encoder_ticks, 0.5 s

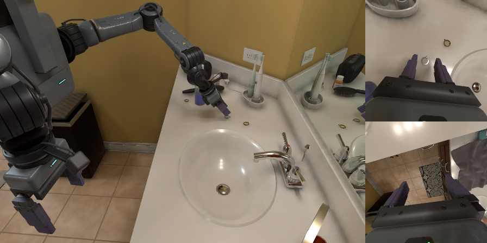R joints -8 130 19 130 -67 34 -35, 356 -352 1141, 1 0 -100, 3 -100 0, 94. L joints 103 42 -124 92 -48 -25 -27, 653 318 955, 58 17 -79, 27 -96 0, 44. Torso joints 428. Base. Camera 646 -572 1515, -17 80 -58, 98 19 -3
1955,3526,2261,3527,1290,2430,1650,94,3219,2525,633,3099,1503,1758,1739,44,428,0,0,2048

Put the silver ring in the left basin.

1955,3525,2261,3527,1291,2429,1650,94,3166,2525,643,3056,1558,1752,1685,44,428,0,0,2048
